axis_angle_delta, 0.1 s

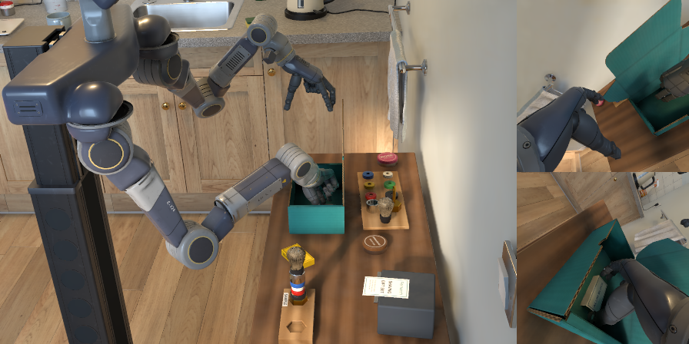R 488 139 32, 38 1 -93, -1 100 0, 76, tips 15 1 124, 24 92 126, 6 92 125, -10 40 66, -22 39 59. L 443 338 225, 0 0 -100, -100 2 0, 96, tips 15 11 123, 23 -104 125, 6 -104 125, -10 -40 66, -21 -39 59. Base. Camera 556 -1391 1000, -13 86 -49, 99 11 -7

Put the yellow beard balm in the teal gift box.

right position: 0.0 -0.1 3.8; thumb: 0.0 0.0 0.0; index: 0.0 0.0 0.0; middle: 0.0 0.0 0.0; ring: 0.0 0.0 0.0; little: 0.0 0.0 0.0
left position: -0.3 -3.4 -1.2; rotation: -0.02 0.21 -0.98 5.4; thumb: 0.0 -0.1 0.1; index: 0.0 0.1 0.0; middle: 0.0 0.1 0.0; ring: 0.0 0.0 0.0; little: 0.1 0.0 0.0
base: 0.0 0.0 0.0
